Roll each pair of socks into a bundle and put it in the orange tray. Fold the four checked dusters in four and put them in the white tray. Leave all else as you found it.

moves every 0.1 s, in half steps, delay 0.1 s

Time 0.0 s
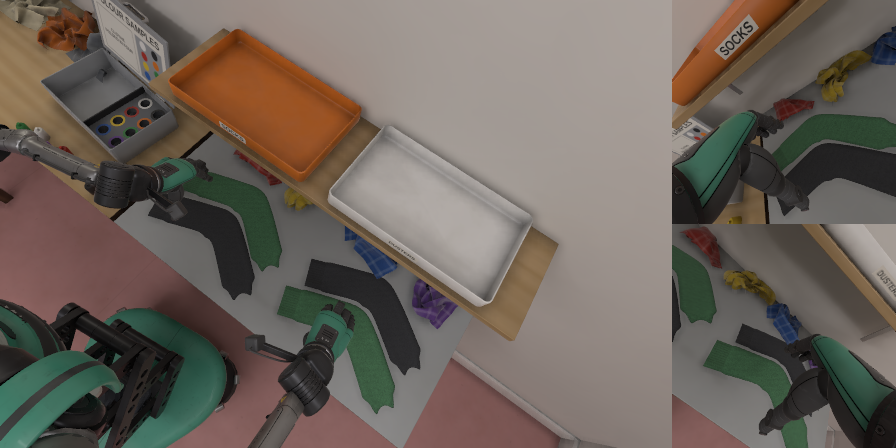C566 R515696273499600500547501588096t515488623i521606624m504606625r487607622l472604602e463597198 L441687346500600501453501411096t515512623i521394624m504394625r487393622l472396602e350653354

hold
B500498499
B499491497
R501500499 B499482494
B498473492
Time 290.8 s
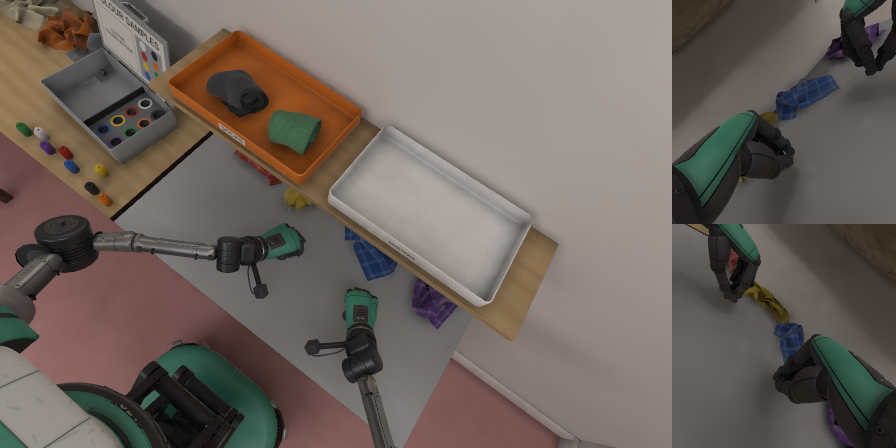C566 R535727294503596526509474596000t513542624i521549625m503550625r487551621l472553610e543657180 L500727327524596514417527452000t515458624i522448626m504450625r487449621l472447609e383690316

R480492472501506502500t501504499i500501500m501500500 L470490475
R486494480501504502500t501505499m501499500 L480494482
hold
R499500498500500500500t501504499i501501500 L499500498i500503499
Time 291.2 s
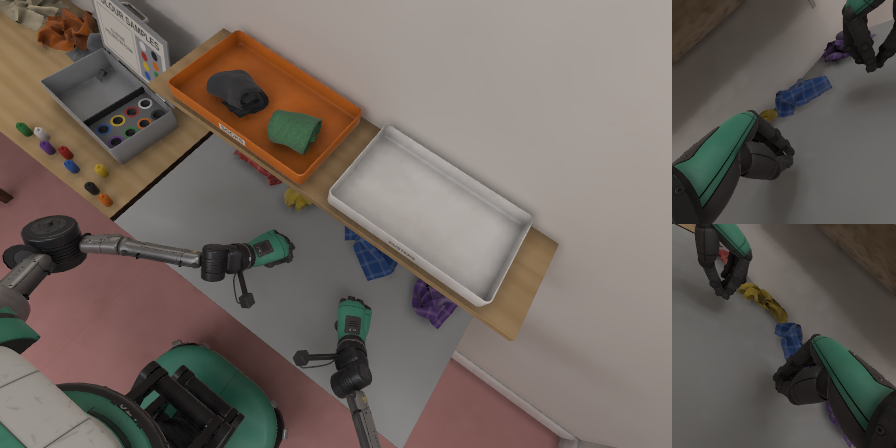C566 R531725289504596527513472595000t513541624i521549625m504550625r487551621l472553610e542658173 L494725323524596514417527452000t514458624i521448626m504450625r487449621l472447609e377690315

Rt501503499i501502501 L500500500
hold
hold
hold
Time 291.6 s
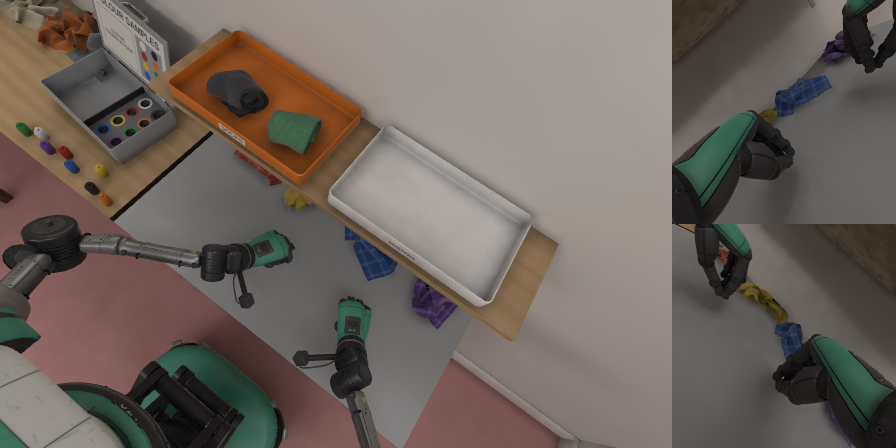C566 R531725288504596527513472595000t513542624i522551626m504550625r487551621l472553610e542658173 L494725323523596513417527452000t514457624i522448626m504450625r487449621l472447609e377690315

hold
Rt500503499i500499500
hold
Ri499499499
R505500507t500501500i500501500m500501500r500502501l500502500 Lt501496499
R513502515497502500500t500492500i500509501m500508500r500509501l498509500
R521504527493502500500t500483500i501513500m500519502r500517501l499515500
R525504536493502500500t500481500i500519500m500513499r501513500l500515500
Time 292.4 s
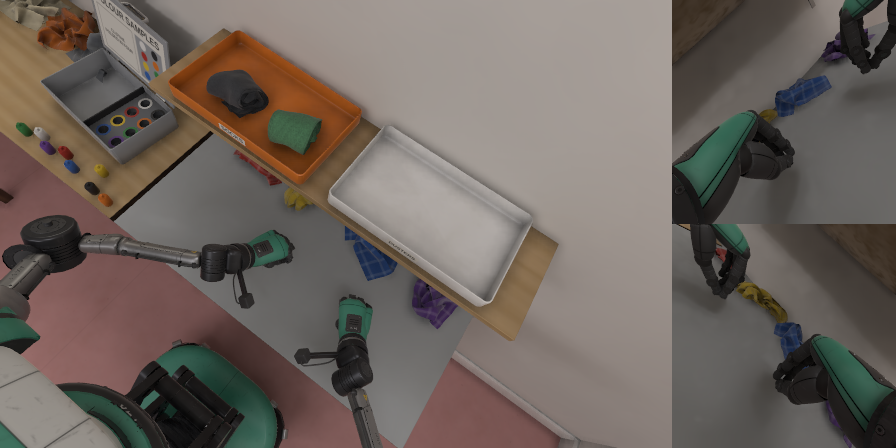C566 R533725290504596526514473595000t513541624i522553626m504553625r487554622l472556610e542658175 L494725322523596514417527452000t514458624i522448626m504450625r487449621l472447609e377690315

R530504540493502500500i499513499m500511499r501509499l501511500
R530506540491502501500t501494500m500505499r500506499l501506500e506488550
R531506541491502501500e503486554
R531504541493502500500e501488553
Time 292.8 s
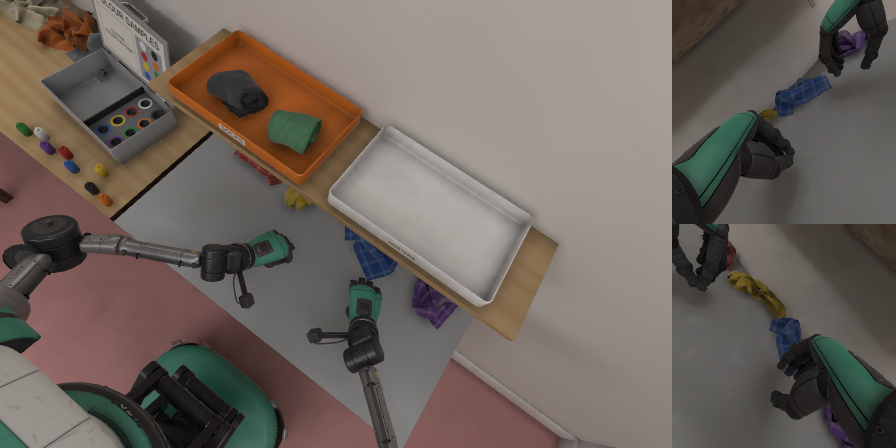C566 R539727298503598520515479597032t514523624i522571625m504569625r488569621l472572610e544656185 L494725322523596514417527452000t514458624i522448626m504450625r487449621l472447609e377690315

R531504541493504500500t501501500i499499500e498492550
R530506540493504500500
R529508541491502501500
R528508544490500502500t500500501
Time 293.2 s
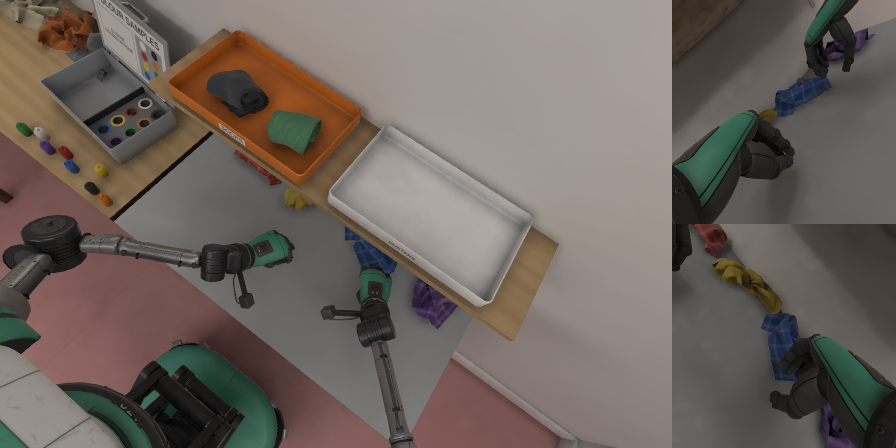C566 R546729307503599514517486597032t515523624i521570625m504570625r487571621l472572610e544655197 L494725322523596513417527452000t514458624i522448626m504450625r487449621l472447609e377690315

R527510545490500502500
R525512543488500501500
R520516539490500500500
R517520535493500500500
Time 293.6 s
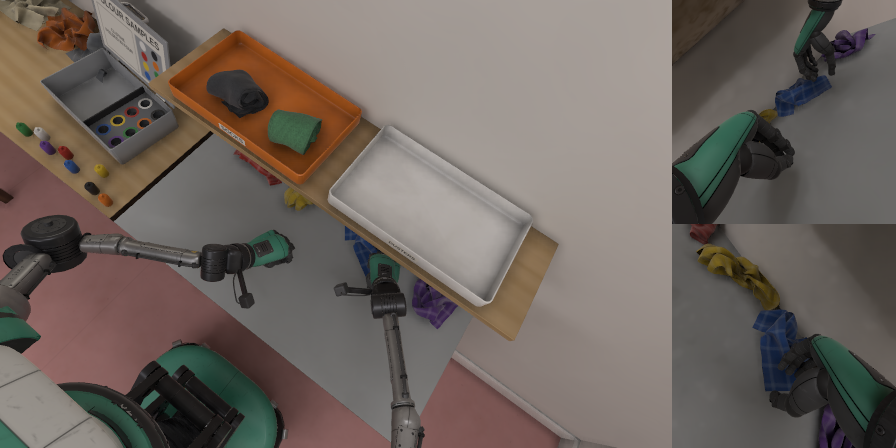C566 R552731316501600506517494598032t515523625i521570625m504570625r487571621l472572610e541655210 L494725323523596514417527452000t514458624i522448626m504450625r487449621l472447609e377690315

R513526522496500501500
R508526511
R502522503
hold
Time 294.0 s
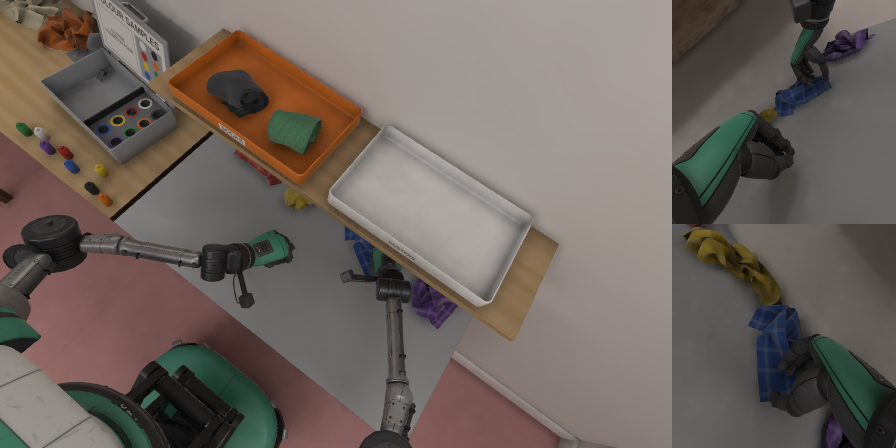C566 R554737321500600501517499599032t515523625i521570625m504570625r487571621l472572610e538660218 L494725323523596513417527452000t514458624i522448626m504450625r487449621l472447609e377690315

hold
hold
hold
R500502500
R500506500
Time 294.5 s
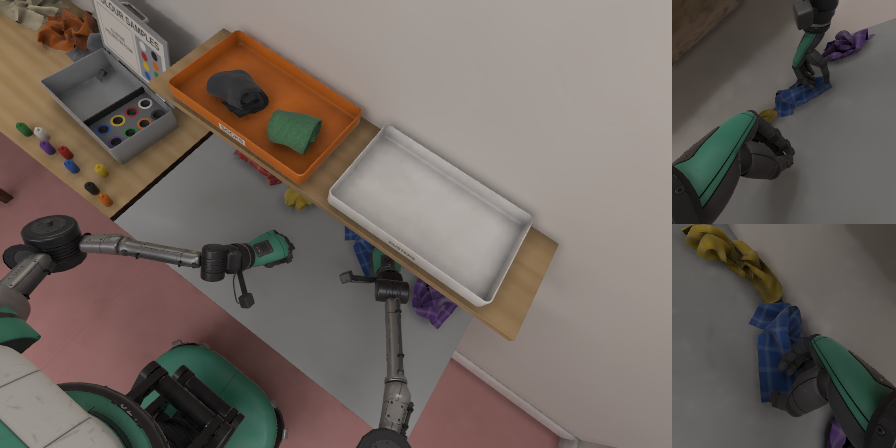C566 R554738321500600502517498599032t515523625i521570625m504570625r487571621l472572610e537660218 L494725323523596513417527452000t514458624i522448626m504450625r487449621l472447609e377690315

R499508498
R500508500
R500508500
R500506500
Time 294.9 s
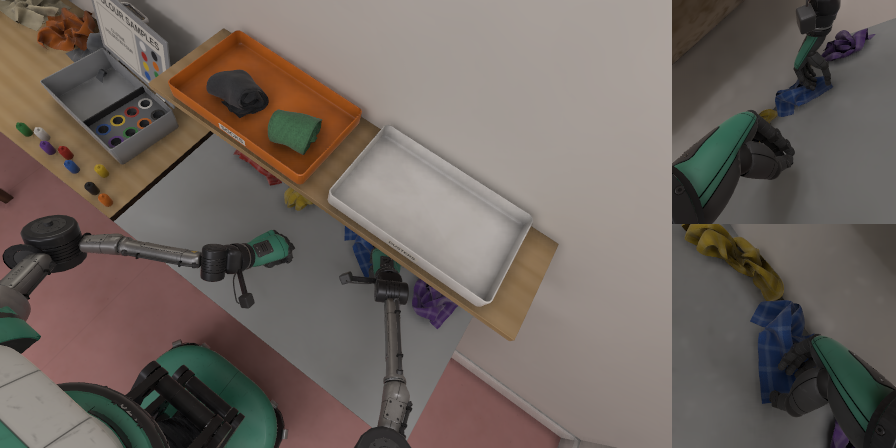C566 R554740321500600502517498599032t515523625i521570625m504570625r487571621l472572610e537661219 L494725323523596513417527452000t514458624i522448626m504450625r487449621l472447609e377690315

R500506500
R500506500
R500500500
hold
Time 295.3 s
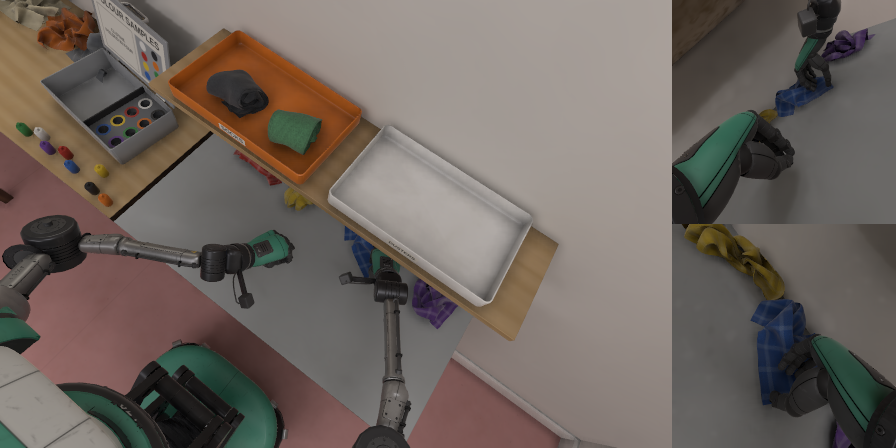C566 R554741321500600502517498599032t515523625i521570625m504570625r487571621l472572610e537662219 L494725322524596514417527452000t514458624i522448626m504450625r487449621l472447609e377690315

R500500500
Rt501500499
hold
hold
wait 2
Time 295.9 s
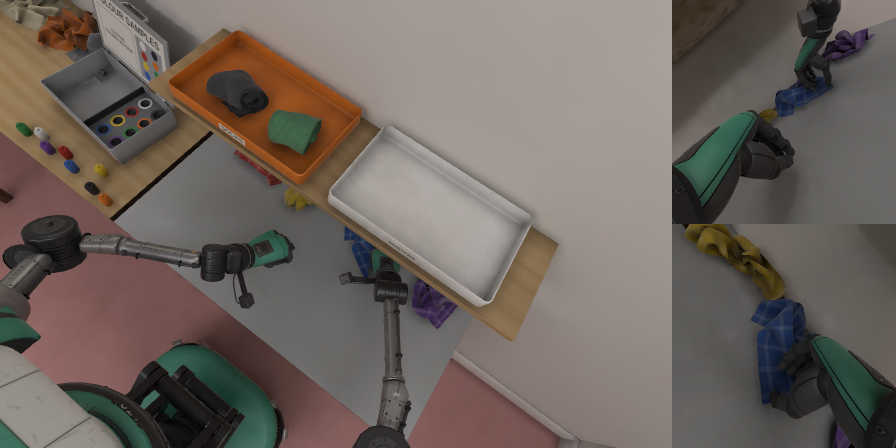C566 R554741321500600502517498599032t515523624i521570625m504570625r487571621l472572610e537662219 L494725323523596513417527452000t514458624i522448626m504450625r487449621l472447609e377690315

R499502498t500499500
R499506498t500503500i500498500m500499500r500494500l500495500
R500508500t500508499i500495499m500498499
R500508500t501511498i500494499m500497499
Rt500508499r500497500l500497500 Li500502499
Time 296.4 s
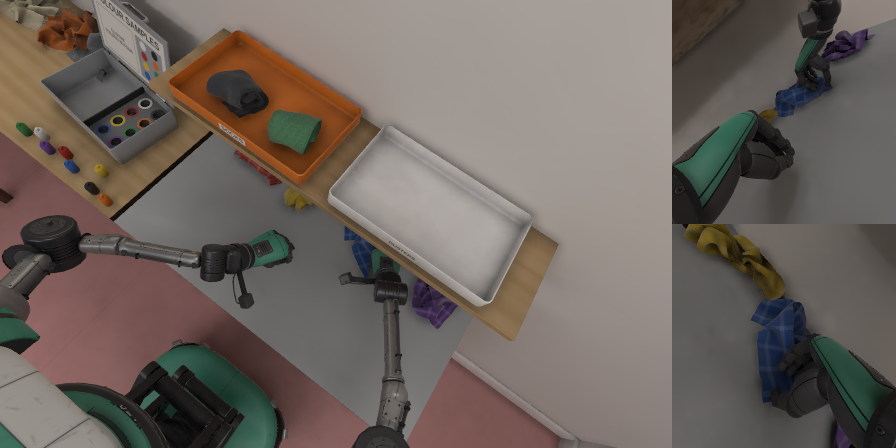C566 R554741321500600502517498598025t515527623i521567625m504569625r487566621l472568610e537662219 L494725322524596514417527452000t514458624i522448626m504450625r487449621l472447609e377690315

Rt500501500i500499500
Rr500497500l500497500
R499506498t500496502m500499501
Rt500495502i500501501
Rr500499500l500499500
Rt500499501i500498500m500498500r500498500l500498500
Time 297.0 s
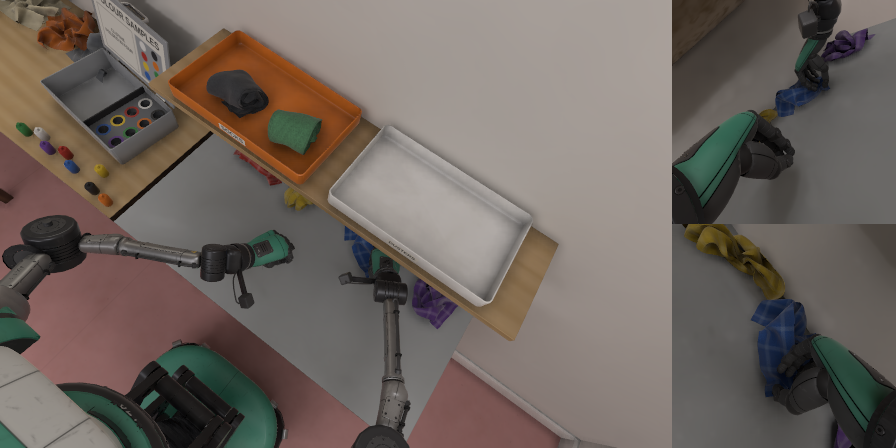C566 R554741321500600502517498598018t515532623i521564625m504567625r487563621l472565610e537662219 L494725322524596513417527452000t515457624i522448626m504450625r487449621l472447609e377690315

Rt501512497i500491498m500494499
Rt503527489i500483494m500490497r500498500l500498500 Li499503499
Rt505536481i499479491m500488495r500497500l500498500
R500506500t504528484i499483493m500490496r500497500l500497500
Rr500497500l500497500
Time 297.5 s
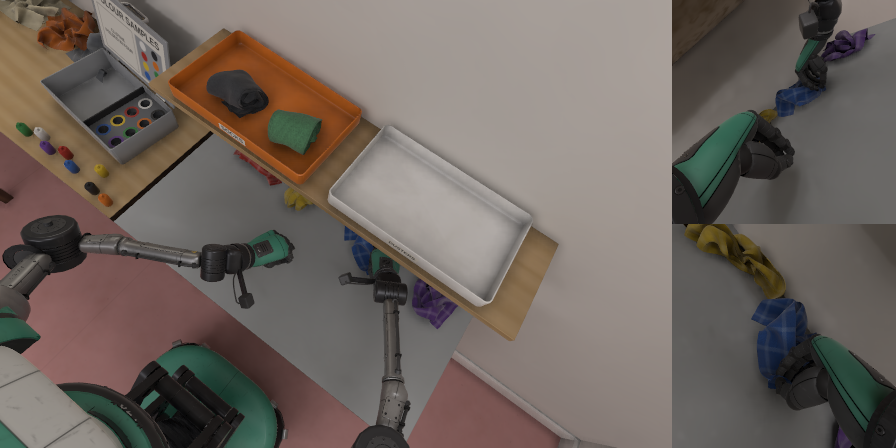C566 R554742321500600502517498599000t516543620i520557623m504559623r487559621l472562610e537663219 L494725322523596513417527452000t515457624i522448626m504450625r487449621l472447609e377690315

R500506497t505528484i501481493m501491497l500497500
R502508499t505529483i501480492m501490497r500497500l500497500
R500510500497500500500i500479491m501489496r500497500l500497500
R497510500t504531482i497479491m501489496r500497500l500497500
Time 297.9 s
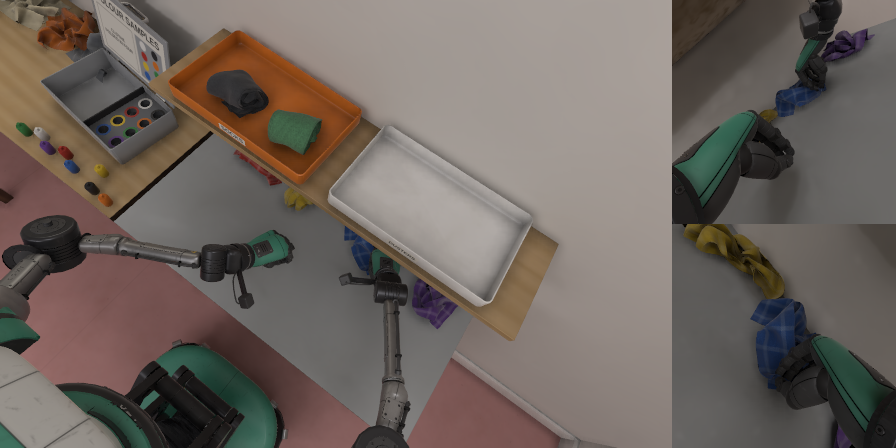C566 R555741321500600503517497598000t517543621i522557624m504558624r487556621l472558610e537663219 L494725322524596514417527452000t515457624i521448626m504450625r487449621l472447609e377690315

hold
R499508498t504532481i498478490m501489495r500498500l500498500
Ri496478490m500488495r500498500
Rt503533480l500498499
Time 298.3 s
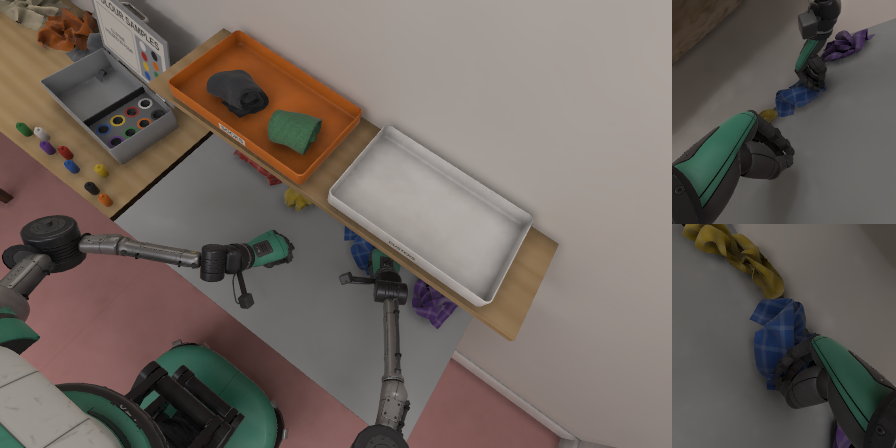C566 R555741321501600502517498598000t518543621i524556625m504557625r487553621l472555610e536663219 L494725322524596514417527452000t515457624i521448626m504450625r487449621l472447609e377690315

Rm500488495
R500510497t504534480i498477489m501488494r500499500
hold
Ri498476489r500499500
Rm502488494l500499500
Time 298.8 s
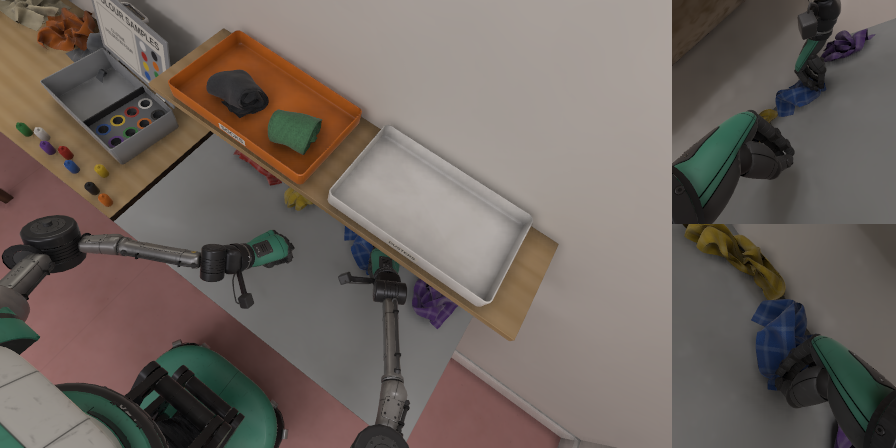C566 R554741321500600502517498599000t516543622i520557625m503556625r487551621l472553609e536663220 L494725322524596514417527452000t515457624i521448626m504450625r487449621l472447609e377690315

R500508497r500499500
R493502490503500500500t504535479m501487494 Li500502499
R489492481507500500500
R484484470510500498500i496475489r500499500
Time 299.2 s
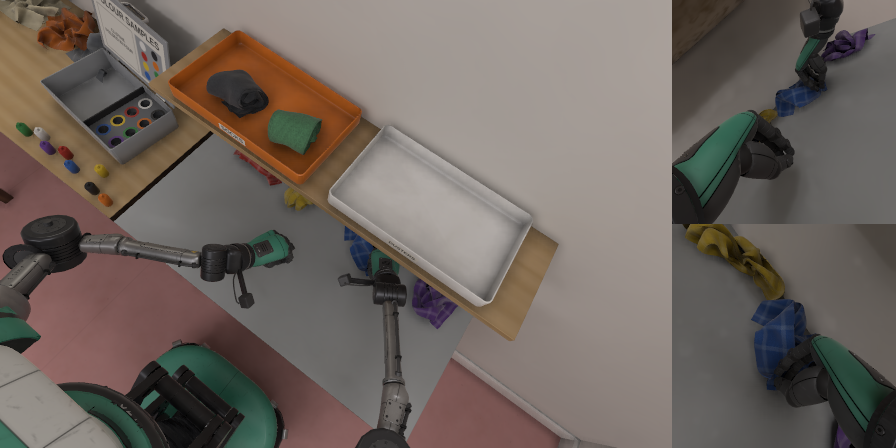C566 R554741320500600504517496598000t517543622i523557626m503556625r487550621l472552609e537662218 L494725323523596513417527452000t515457624i522448626m504450625r487449621l472447609e377690315

R476480463510500498500i496474488m502487494l501499500
R470484457507500500500t504536478r500499500
R468490454506498501500i497474487r500499500l500498500
R468494454506498501500r500499500
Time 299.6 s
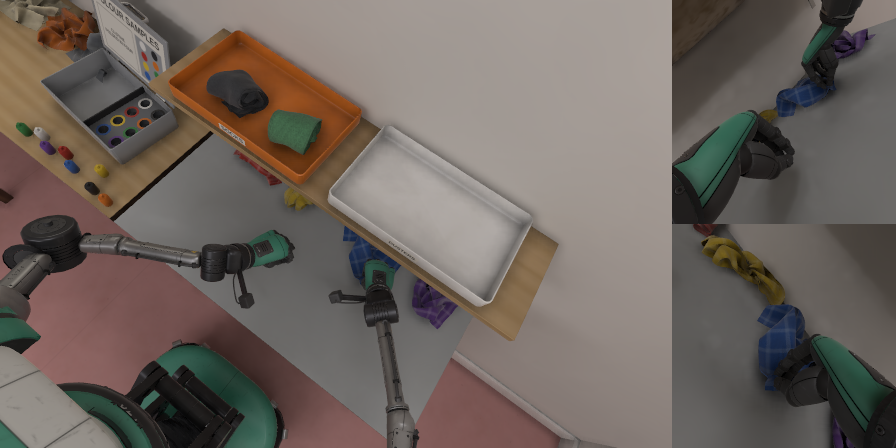C566 R549737312502599511517489598000t517545622i522557626m505554625r487549621l473551609e541659207 L494725322524596513417527452000t515457624i522448625m504450625r487449621l472447609e377690315

R468496454504498499500i497473487m500488494e509496447
R468494454506498498500e508498448
R468494454507498500500
R468496451506498501500r500499500
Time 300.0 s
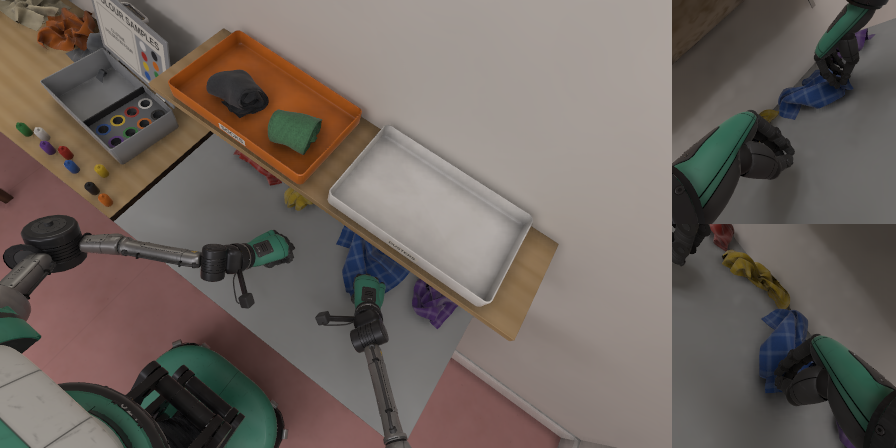C566 R542736303503599516516484597000t517545622i522557626m505553625r487548621l472550609e544659195 L494725323523596513417527452000t515457624i522448625m504450625r487449621l472447609e377690315

R471494455504498499500
R472496461504498499500
R478496469 Li500503499
R487498482
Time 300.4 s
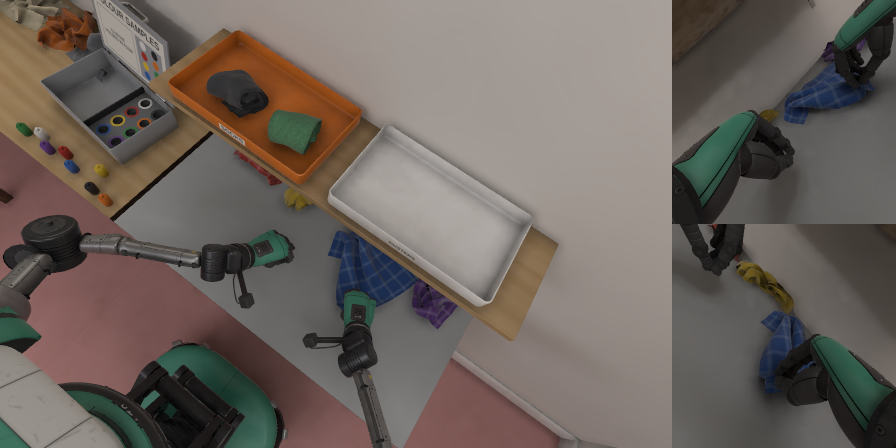C566 R535735294503598519515480597000t517545622i522557626m505553625r487548621l472550609e543660184 L494725323524596513417527452000t515457624i522448625m504450625r487449621l472447609e377690315

hold
hold
hold
hold
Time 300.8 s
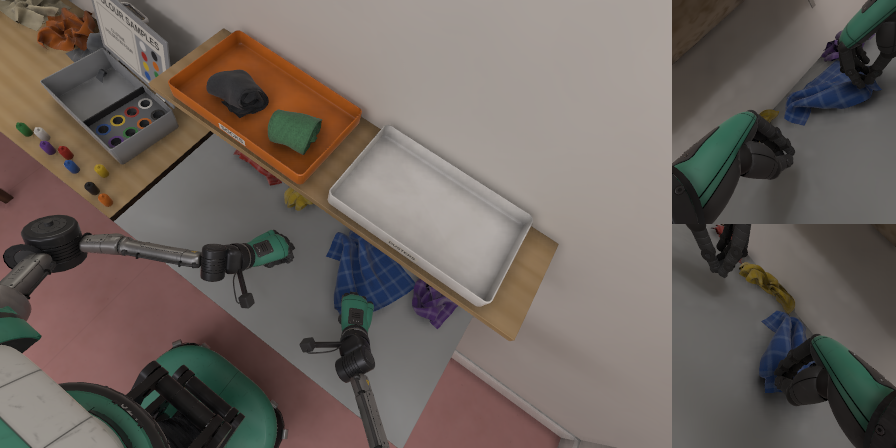C566 R534734292503598519515480597000t517545622i522557626m505553625r487548621l472550609e543660181 L494725323523596513417527452000t515457624i522448625m504450625r487449621l472447609e377690315

L514502502498502501500t500498499i500501500m500499500r500498500l500498500
L529504507498502504500t500507500i500494501m499492500r500492501l500493501
L541506510497504507500t500516500i501484501m499482502r501489500l500484500
L550508512497506507500t500518500i500484500m500487499r501486500l500487500
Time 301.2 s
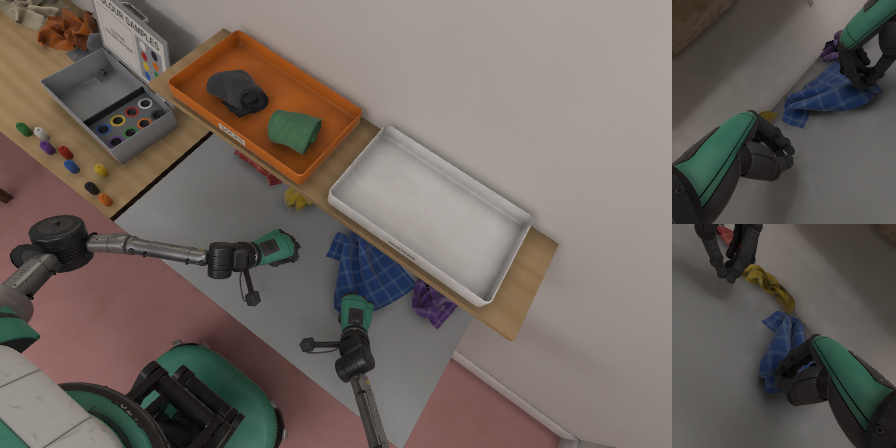C566 R534734292503598519515480597000t517545622i522557626m505553625r487548621l472550609e543660182 L498726323522597512416525453000t515460624i522445626m504445625r487444622l472443610e381690316

L552506512496506505500t500513500i499488499m500489499r500488500l501493499
L551506513496504505500l501494500
L552506515497504507500
L554508514497506507500t500500501i499500500
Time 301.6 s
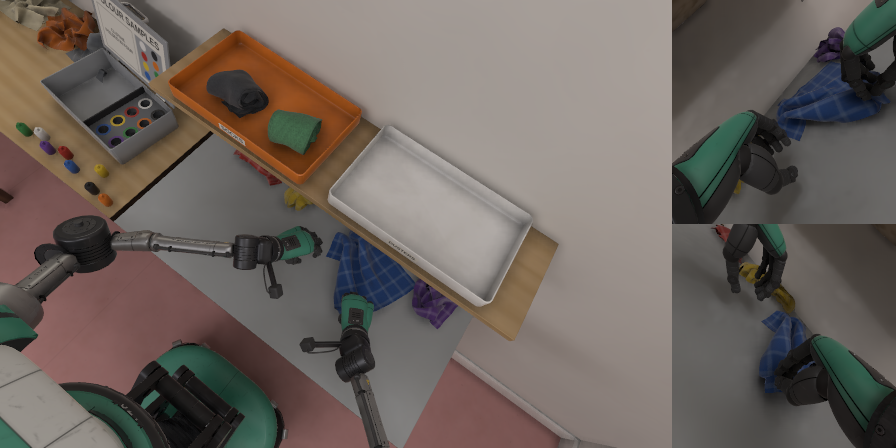C566 R534734292503598519515481597000t517545622i522557626m505553625r487548621l472550609e543660182 L509728326517598509413519455030t515476624i522430625m504431625r487430622l473430609e393689315

L552508512496506505500
L552510515496504505500t500499500
L551510520497502510500
L548514523495502513500
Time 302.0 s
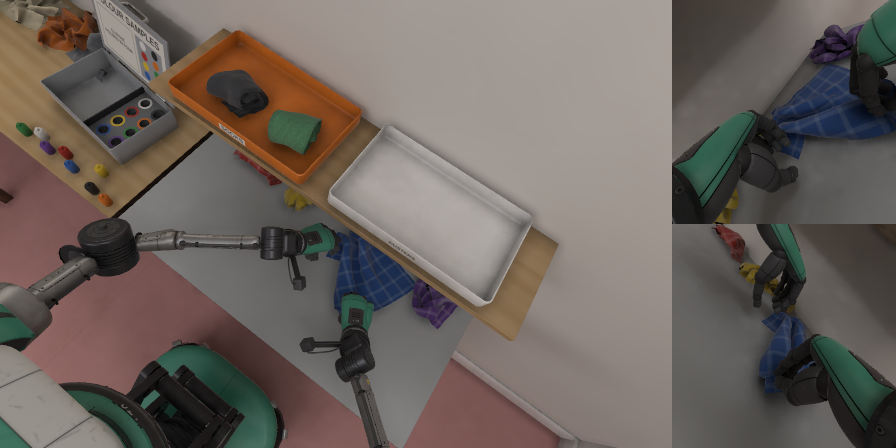C566 R534734292503598519515481597000t517545622i522557626m505553625r487548621l472550609e543660182 L520729329513599506410514458030t515476625i521430625m504431625r487430622l473428610e406686313

L541520520493502515500
L534524518494500512500
L520526511497498507500
L506526505
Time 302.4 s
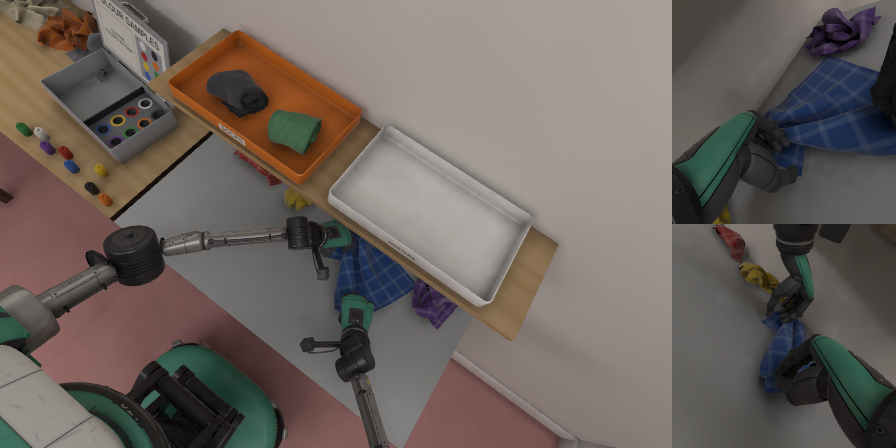C566 R534734292503598519515481597000t517545622i522557626m505553625r487548621l472550609e543660182 L529734333502600500409502458030t515475624i521430625m504431625r487430622l473428610e422681307

L500518503
hold
hold
hold
L500502500
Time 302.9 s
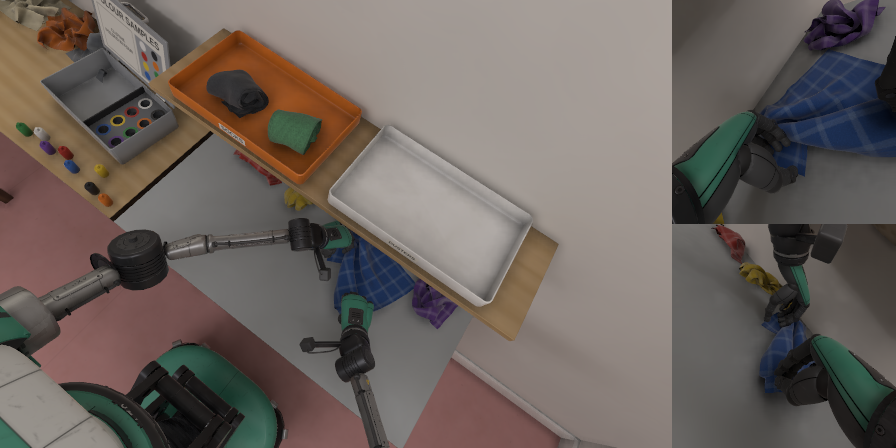C566 R534734292503598519514481597000t517545622i522557626m505553625r487548621l472550609e543660182 L529737334502600501409502458030t515475624i521431625m504431625r487430622l473428610e424681305

L500504500
L500506500
L500508500
L500508500
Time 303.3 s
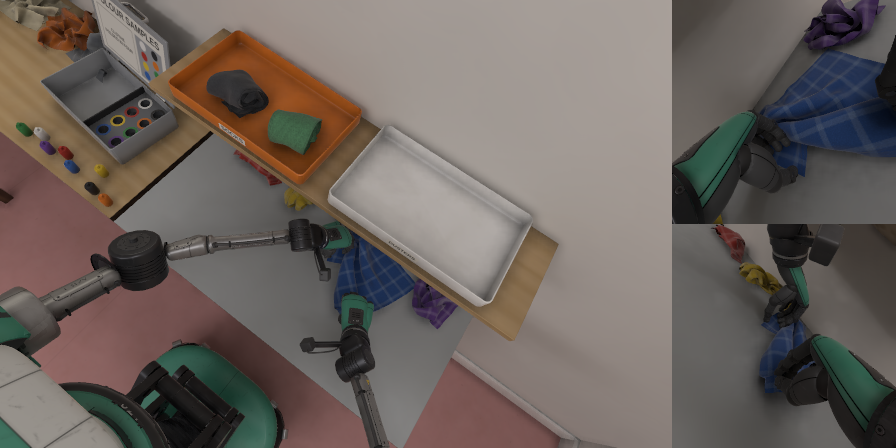C566 R534734292503598519515481597000t517545622i522557626m505553625r487548621l472550609e543660182 L529738334502600501409502458030t515475624i521431625m504431625r487430622l473428610e424681305

L499508498
L499508498e502494499
L500500500e500500500
hold
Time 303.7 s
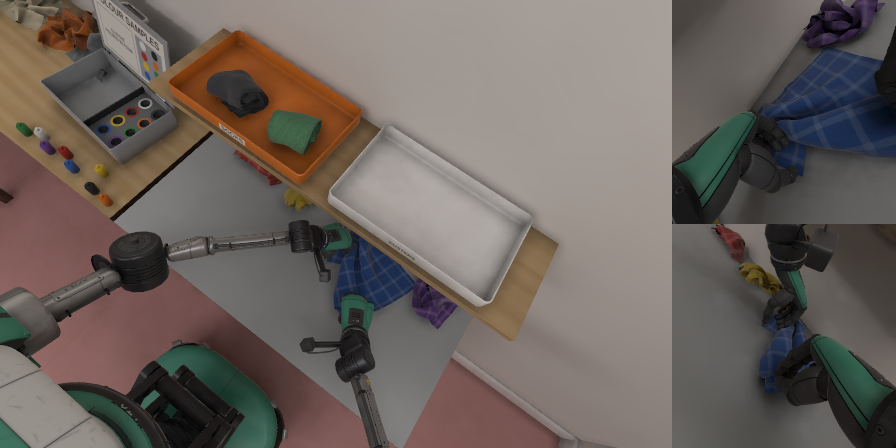C566 R534734292503598519515480597000t517545622i522557626m505553625r487548621l472550609e543660182 L529740334502600501409502458029t514475624i521431625m504431625r487430622l473428610e424681305

L500500500
hold
Lt501501500
hold
hold
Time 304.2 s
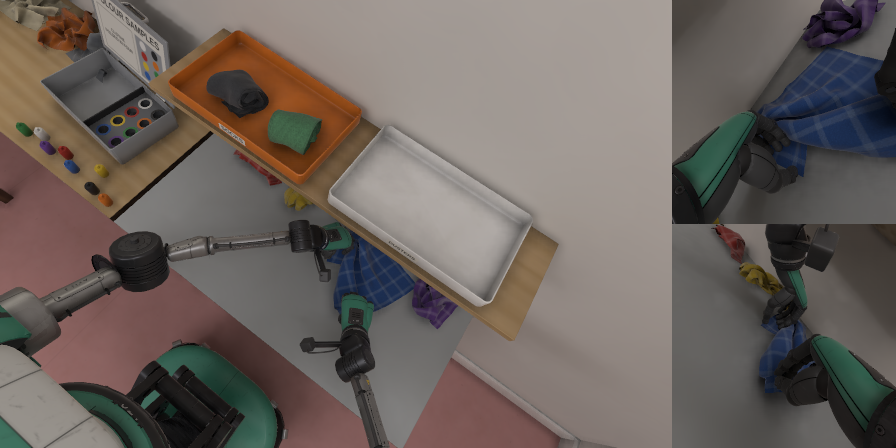C566 R534734292503598519515480597000t517545622i522557626m505553625r487548621l472550609e543660182 L529739334502600501409502458030t515476624i521431625m504431625r487430622l473428610e424682305

hold
L500502500
L500504500
L500506500
Lt500500501
L498508501
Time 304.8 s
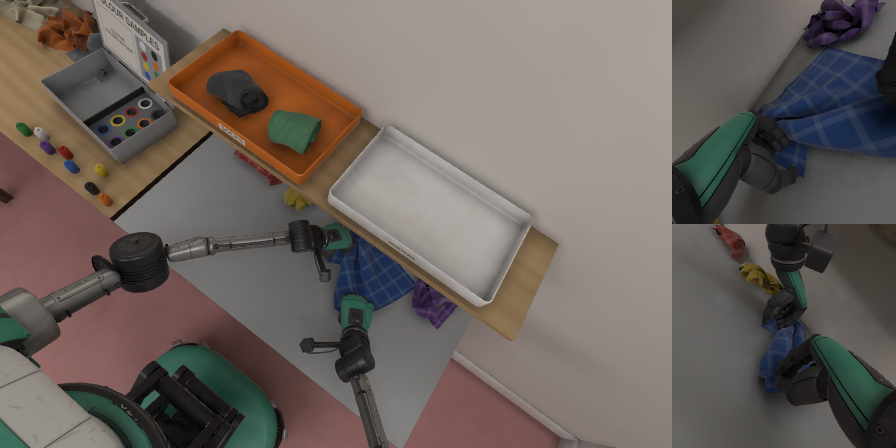C566 R534734292503598519514480597000t517545622i522557626m505553625r487548621l472550609e543660182 L530740334502600501409502458030t515476624i521431625m504431625r487430622l473428610e425682304

Lt500497500i500502500m500501500r500505500l500505500
L498508501t501492498i500505499m500502500r500507500l500506500
Lt501492498i500505499m500503500l500506500
Lt500496499m500502500
Li500501500
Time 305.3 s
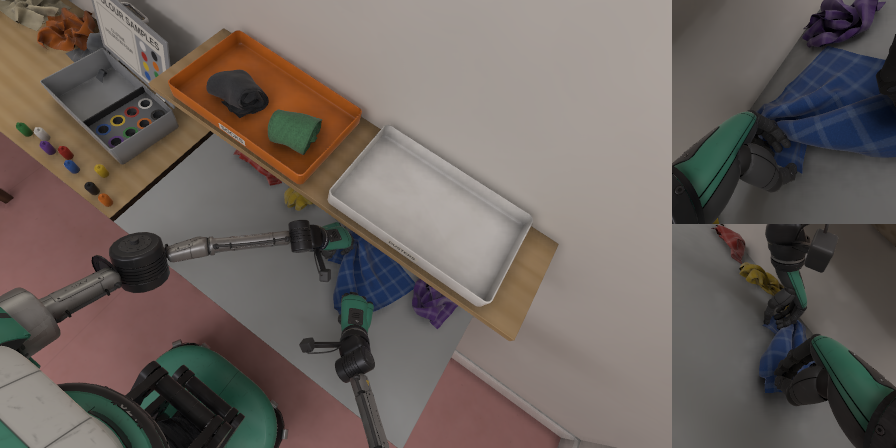C566 R534734292503598519514480597000t517545622i522557626m505553625r487548621l472550609e543660182 L529740334502600501409502458022t515470623i521435625m504432625r487436622l473434610e425682304

Lt500503501i500499500r500501500l500501500
Lt501491498i500505499m500503499
Lt502477492i500513496m500507498r500501500
L497506500t504464482i499520492m501511496r500501500l500501500
Lt504471484i499517493m501510497r500503500l500503500
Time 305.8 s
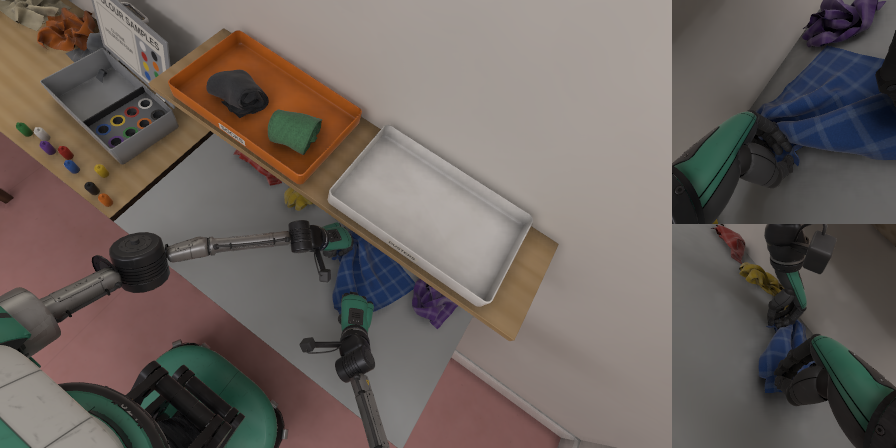C566 R534734292503598519514480597000t517545622i522557626m505553625r487548621l472550609e543660182 L530740334502600501409502458006t516460621i521441623m504437623r487438622l473436610e425682304

L500504500t503481489i499514494m500507498r500504500l500504500
Lt504483491i500516494m500505499r500504500l500504500
Li500517494m500505499r500503500l500503500
L500500500t500516509i501495503m500496504r500503500l500503500
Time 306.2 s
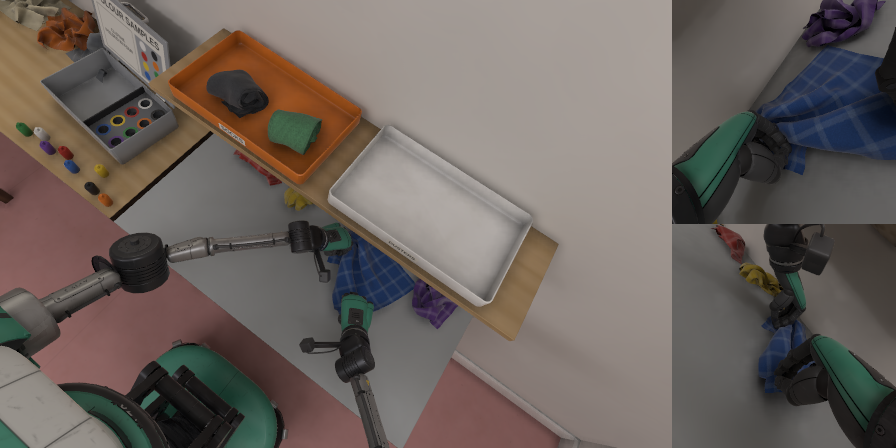C566 R534734292503598519514480597000t517545622i522557626m505553625r487548621l472550609e543660182 L529740334502600501409502458000t515448616i521444623m504445622r487442622l473440610e425682304

Lt500512508i500498502m500499503r500506500l500506500
Lt500509506i500500501m500501502l500506500
L500504500t500500502i500502501m500503501r500506500l500506499
Lt500498502i500503501m500504501r500506500l500506499
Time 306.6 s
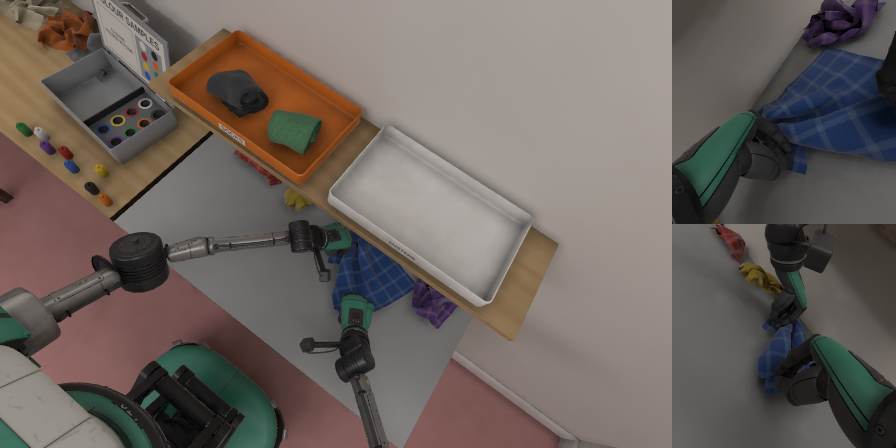C566 R534734292503598519515480597000t517545622i522557626m505553625r487548621l472550609e543660182 L530740334502600501409502458000t515457624i521443625m504445625r487448622l472446610e424682305

Lt500497500i500504500m500504500
Lt500496500i500506500m500505500
Li500506499m500506499
Li500507498
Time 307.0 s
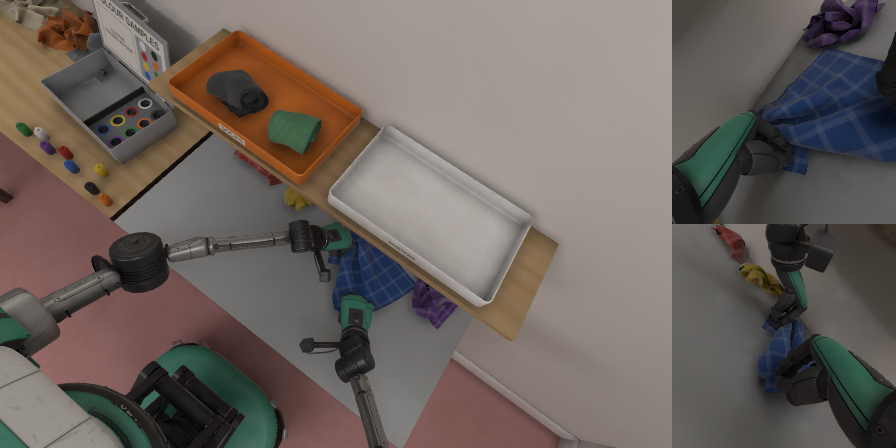C566 R534734292503598519514480597000t517545622i522557626m505553625r487548621l472550609e543660182 L530739334502600501409502458000t514456625i521446627m504449626r487453622l472451609e425682304

Lt502484495i499510497m500503498
Lt504468485i498517492m501507495
L498504501t504468485m501506496r500499500l500499501
L498498501t503489495i499506496m500497499r499492500l498492501
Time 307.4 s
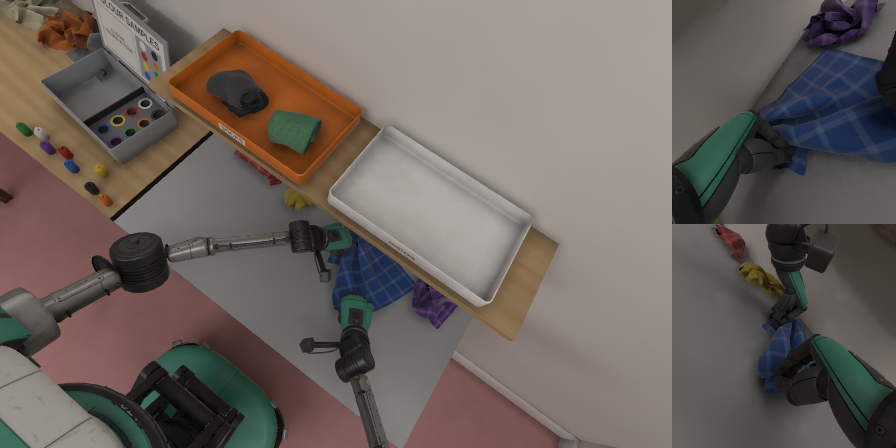C566 R534734292503598519514480597000t517545622i522557626m505553625r487548621l472550609e543660182 L530740334502600501409502458000t514452624i520446626m504451625r487453622l472451609e425682304

L498494501t502513500i501491500m500485500r499485501l499483501
L500492500500498500500t501523501i501486500m500481501r499479500l500481500
L502492499502496499500t501523501i501486500m500484501r501484500l501487500
L500494497502494499500t500516500i501492499r501491499l501492499
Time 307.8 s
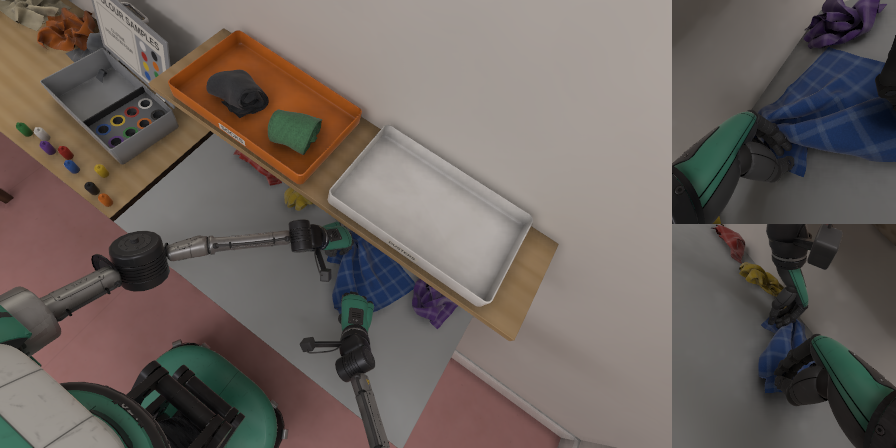C566 R534734292503598519514481597000t517545622i522557626m505553625r487548621l472550609e543660182 L530739334502600501410502457016t515466625i520435626m504435625r486435622l471434610e424682305

L500496497500494497500l501496499
L500498497500494497500m500499500
L500498497500494500500t500501500
L500496497500494500500
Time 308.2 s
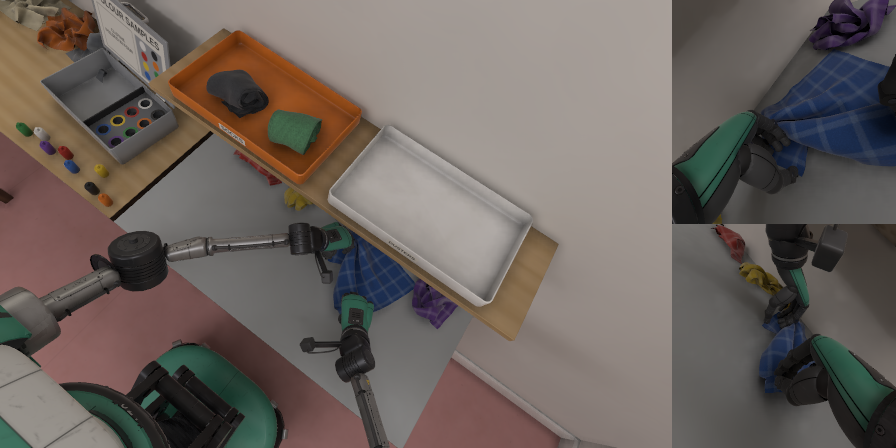C566 R534734292503598519515480597000t517545622i522557626m505553625r487548621l472550609e543660182 L530738333503600502412504453031t515476624i521430625m504430625r487430622l472428609e423682305

L500496497502494499500
L500500497502492499500
L500502497
L500504497500496500500
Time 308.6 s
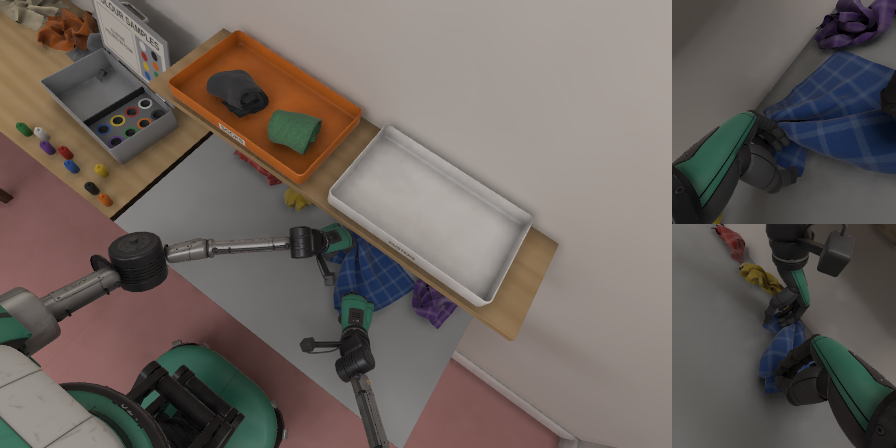C566 R534734292503598519515480597000t517545622i522557626m505553625r487548621l472550609e543660181 L530738333504600502414504449031t515476624i521430625m504430625r487430622l472428609e424683305

L500506500
L500504500
hold
hold
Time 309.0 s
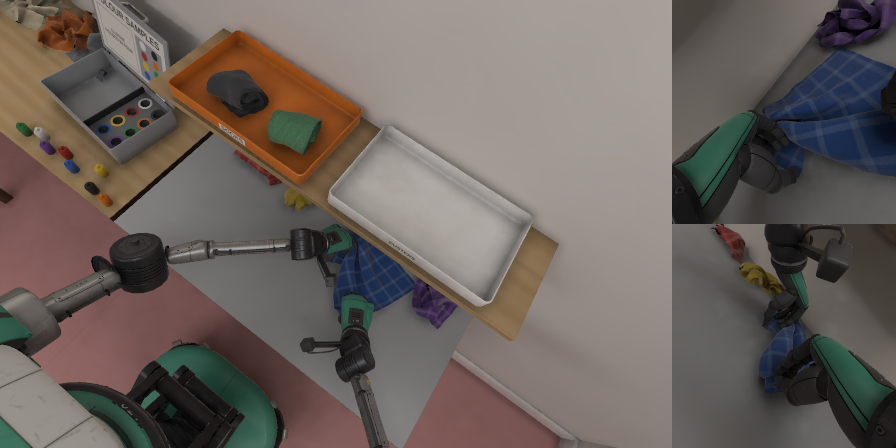C566 R534734292503598519515481597000t517545622i522557626m505553625r487548621l472550609e543660182 L530739333504600503415504447031t515476624i521430625m504430625r487430622l472428609e424683304

hold
L500502500
L500506500
L499508498
L499506498
L500500500
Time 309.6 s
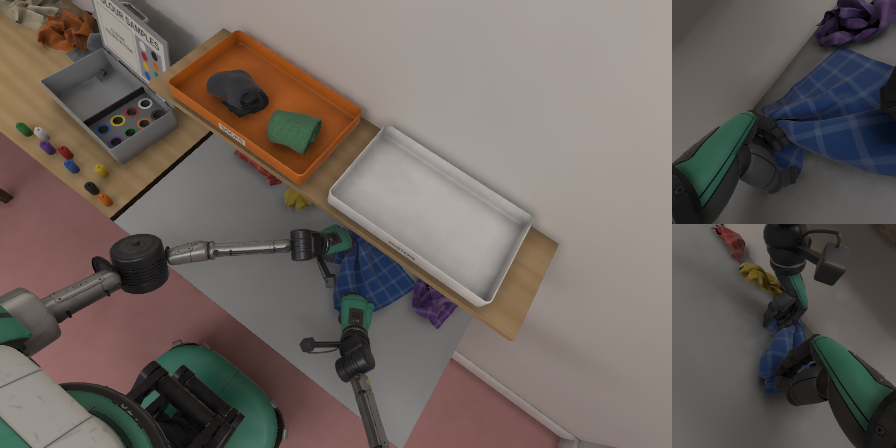C566 R534734292503598519514480597000t517545622i522557626m505553625r487548621l472550609e543660182 L530739333504600503415505447031t515476624i521430625m504430625r487430622l472428609e424683304

hold
hold
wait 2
L498500501t501500501
hold
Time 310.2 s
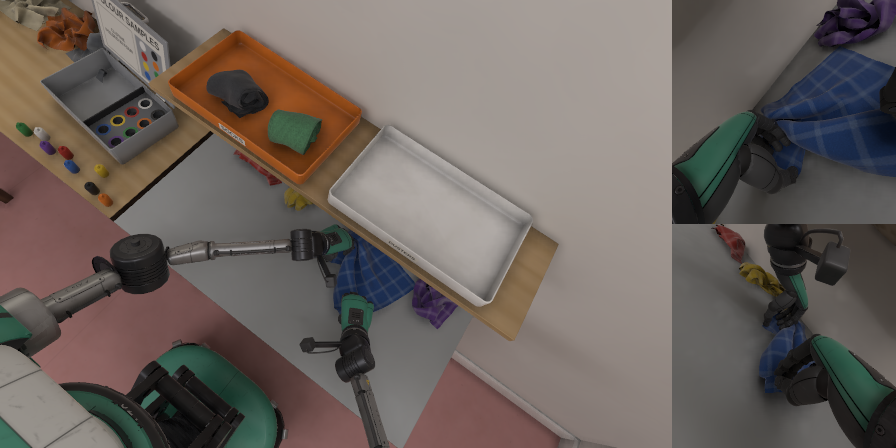C566 R534734292503598519514480597000t517545622i522557626m505553625r487548621l472550609e543660182 L530739333504600503415504447031t515476624i521430625m504430625r487430622l472428609e424683304

L500504500
L500506500
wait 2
L500508500
hold
Lt501500499
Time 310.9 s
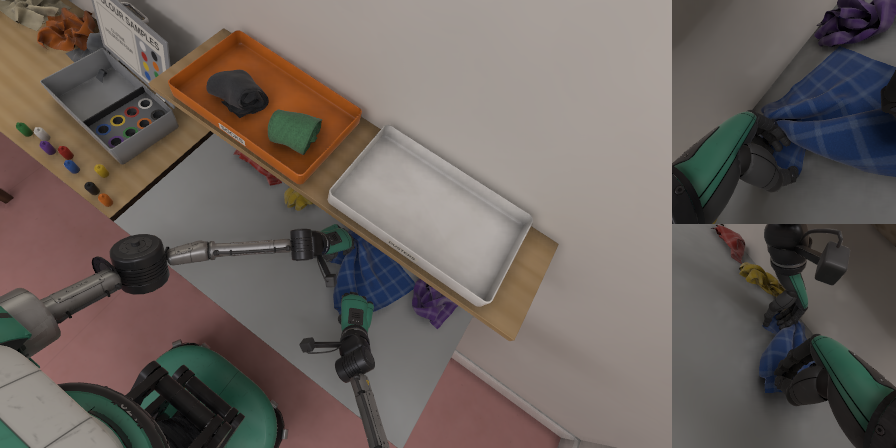C566 R534734292503598519514480597000t517545622i522557626m505553625r487548621l472550609e543660182 L530739333504600502415504447031t515476625i521430625m504430625r487430622l472428609e424683304

hold
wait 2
L498506501500498497500t500497500i500504500m500504500r500504500l500505500
L498508501m500505500r500505500
L497508500502500496500i500504500m500505500r500505500l500505500
